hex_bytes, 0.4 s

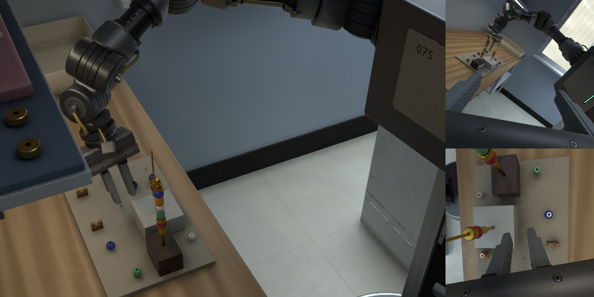R -199 857 895, 26 94 -21, -79 8 -60, 23. L 323 637 538, -63 12 76, 70 -34 63, 110. Camera 972, 0 64 77, 100 0 0

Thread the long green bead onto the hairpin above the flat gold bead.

9228EF8F988E9134D2CA4800800800800800800000
